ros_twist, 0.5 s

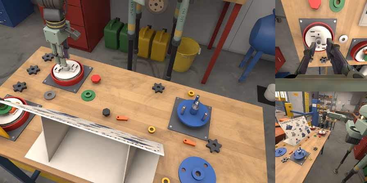R 595 -334 112, 5 -4 -100, 98 -17 5, 33. Camera 1168 23 680, -63 -6 -78, -15 99 5

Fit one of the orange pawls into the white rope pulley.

twist: {linear: {x: 0.154, y: 0.153, z: 0.046}, angular: {x: -0.50, y: -0.94, z: 0.02}}
gripper: {position: 0.028}
